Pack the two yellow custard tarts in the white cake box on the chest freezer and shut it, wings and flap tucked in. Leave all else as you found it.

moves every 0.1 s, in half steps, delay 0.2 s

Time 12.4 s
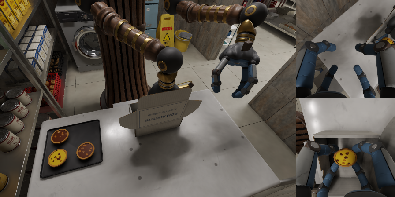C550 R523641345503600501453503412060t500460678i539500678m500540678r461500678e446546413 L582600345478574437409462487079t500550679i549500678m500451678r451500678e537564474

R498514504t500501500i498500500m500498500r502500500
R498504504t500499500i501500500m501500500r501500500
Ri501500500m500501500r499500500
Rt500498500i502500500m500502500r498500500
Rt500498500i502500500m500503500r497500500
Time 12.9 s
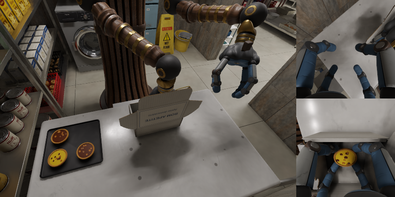C550 R523645345504600501453503412062t500459678i540500679m500540679r460500678e447545413 L582600345478574437409461487079t500550679i549500678m500451678r451500678e537564474

Rt500497500i503500500m500503500r497500500
Rt500496500i504500500m500504500r496500500
Rm500504500
hold
Ri502500499r498500499
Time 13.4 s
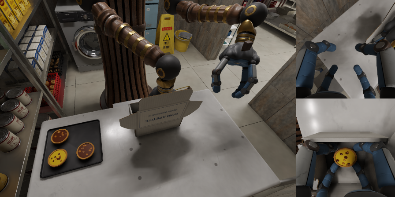C550 R523645345504600501453503412070t500454678i545500679m500544678r456500678e447545413 L582600345478574437409461487079t500550679i549500678m500451678r451500678e537564474

R497494501i500500499
R497488501
R496474503i499500500m501501499
R497458505t500501499
R497462505t500501500r499499501
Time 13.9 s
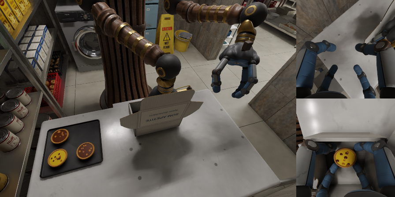C550 R523641345504600501453503412072t500454678i545500678m500545678r455500677e446546414 L582600345478574437409461487079t500550679i549500678m500451678r451500678e537564474

R496480503t500501500m501501500
hold
Rm501501501r500499500
Ri502500501m500501501
Rr501500500
